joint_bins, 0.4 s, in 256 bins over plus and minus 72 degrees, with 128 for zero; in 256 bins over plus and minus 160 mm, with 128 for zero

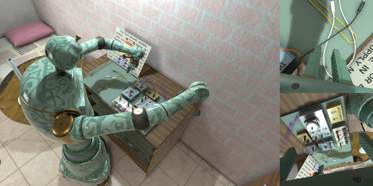R joints 112 17 -108 35 -90 124 39, 594 -182 1177, -18 35 -92, -89 -46 0, 110. L joints 74 49 -76 80 128 -134 55, 464 371 947, -32 16 -93, 44 90 0, 20. Torso joints 370. Base. Camera 207 -653 1948, 22 60 -77, 96 -26 7

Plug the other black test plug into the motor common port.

128 128 128 128 128 128 128 255 122 128 115 113 127 111 113 45 128 128 128 128
